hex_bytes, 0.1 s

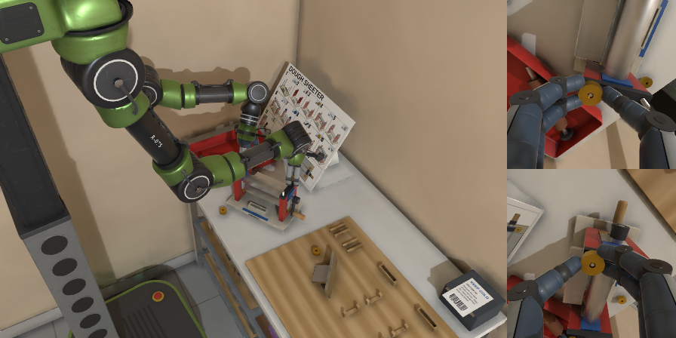R 127 1072 1088, -1 100 -1, -25 -1 -97, 17, tips 0 -18 144, 12 14 145, -12 17 147. L -23 1072 1179, 1 100 1, -39 1 -92, 17, tips 0 18 145, 12 -16 146, -12 -16 145. Base. Camera 1223, 0 69 73, 100 0 0

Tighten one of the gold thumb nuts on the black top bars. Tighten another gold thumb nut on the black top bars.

800800800805800697DAF8007E68008008108018008118027FF8088007FB8016B7DA88008008008007F28028007E5801800800800
